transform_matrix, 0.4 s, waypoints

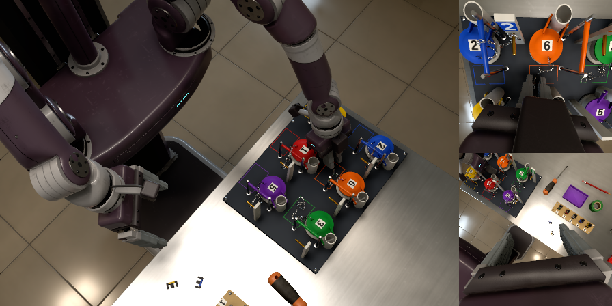R 324 -158 301, 33 28 -90, 69 -73 3, 94. L 460 232 34, 29 -5 -95, -17 -99 0, 14. Base. Camera 616 -226 1121, -30 27 -92, 76 65 -6
right matrix: 0.648 0.685 0.332 0.324 0.627 -0.728 0.278 -0.158 0.432 0.028 -0.902 0.301; gripper: 0.094
left matrix: 0.941 -0.169 0.294 0.460 -0.162 -0.986 -0.048 0.232 0.298 -0.002 -0.955 0.034; gripper: 0.014
base: 0.000 0.000 0.000

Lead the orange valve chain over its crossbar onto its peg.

right matrix: 0.648 0.685 0.333 0.324 0.627 -0.728 0.278 -0.158 0.432 0.029 -0.901 0.301
left matrix: 0.939 -0.169 0.300 0.465 -0.161 -0.986 -0.051 0.232 0.305 0.000 -0.952 0.016
